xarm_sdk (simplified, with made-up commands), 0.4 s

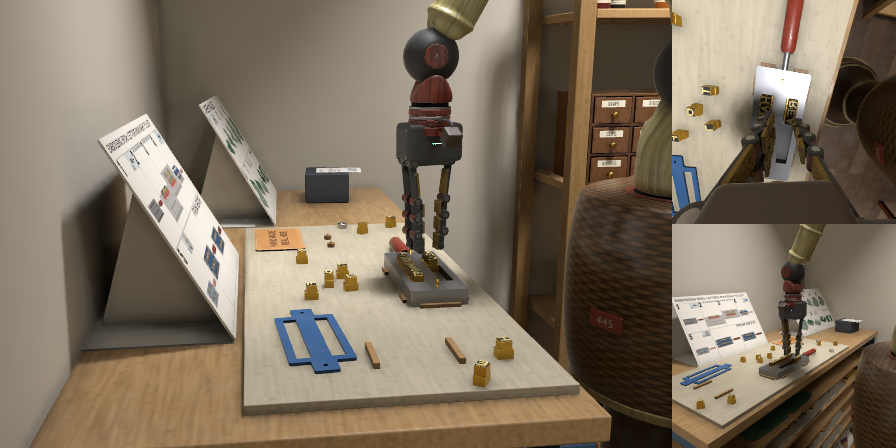R 413 -178 920, 0 0 -100, -98 19 0, 26. Base. Camera 1088 714 1197, -48 -85 -22, -87 50 -1
arm.set_servo_cartesian([413.2, -178.2, 920.5, -179.9, -0.1, -101.0])
arm.set_gripper_position(170)
base.move(0.0, 0.0, 0.0)

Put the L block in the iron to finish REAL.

arm.set_servo_cartesian([448.0, -182.7, 926.5, -179.9, -0.1, -54.4])
base.move(0.2, 0.0, 0.0)
